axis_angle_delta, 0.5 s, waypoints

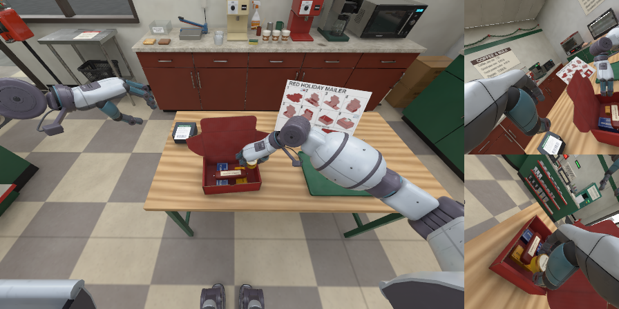R 550 -84 132, 29 2 -96, -9 100 -1, 41, tips 22 26 153, 30 88 155, 5 86 154. L 575 292 381, 36 -35 -86, -60 62 -50, 46, tips 22 -25 153, 30 -91 154, 6 -92 154. Base. Head 0 52. Camera 137 0 714, 62 0 -79, 0 -100 0

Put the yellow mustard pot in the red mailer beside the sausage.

right position: 1.4 12.3 -1.3; rotation: 0.73 0.02 -0.68 0.7; gripper: 2.6; thumb: 0.1 1.2 -0.2; index: 0.0 -0.9 -0.2; middle: 0.0 -0.3 -0.1
left position: 0.0 0.0 0.0; rotation: -0.92 -0.38 -0.13 0.1; gripper: 4.7; thumb: 0.0 0.0 0.0; index: 0.0 0.0 0.0; middle: 0.0 0.0 0.0
base: 0.0 0.0 0.0
